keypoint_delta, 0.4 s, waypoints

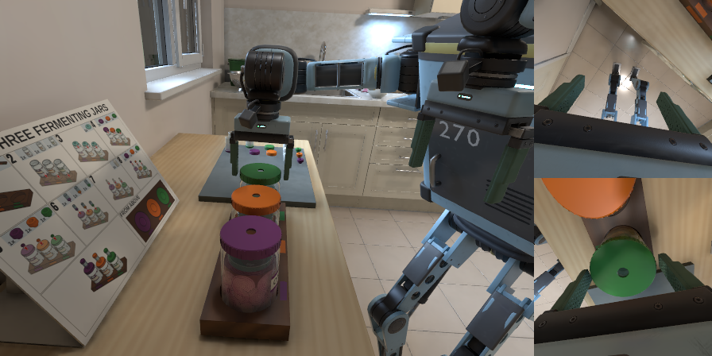R -2 252 589, 0 100 -1, -100 0 9, 102. L 267 152 376, 0 100 0, -37 0 93, 110. Base. Camera 396, 2 41 91, 100 -5 0

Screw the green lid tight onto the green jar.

R500500499460500513539499490 L499500500501501499502500499 B499500500
